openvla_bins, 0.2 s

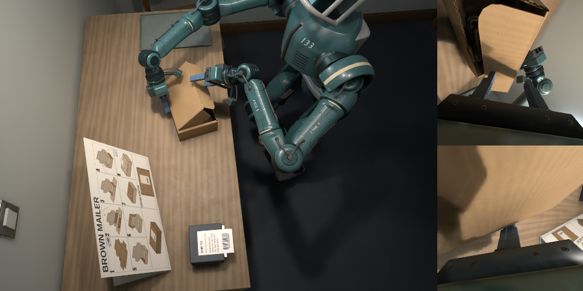R -201 -142 1342, 21 78 59, 34 51 -79, 0. L -67 -232 1245, -78 0 63, -62 -11 -77, 62. Base. Camera 2083, 0 -41 -91

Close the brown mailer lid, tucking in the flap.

131 127 129 128 128 128 4 122 134 136 128 128 129 131 128 128 128
